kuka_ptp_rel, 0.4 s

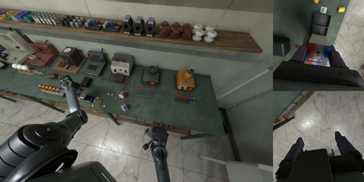R joints 0 6 -44 114 13 -111 32, 320 -24 1067, 0 0 -100, 0 -100 0, 94. L joints 10 24 66 68 8 -94 39, 224 749 1009, 0 -1 -100, -90 -44 0, 60. Torso joints 676. Base. Camera 213 41 1793, 40 31 -86, 60 -80 0

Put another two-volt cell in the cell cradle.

L: PTP_REL {A1 0.42, A2 1.60, A3 1.07, A4 -2.75, A5 -0.66, A6 1.10, A7 -0.96}
L: GRIP(50.1)
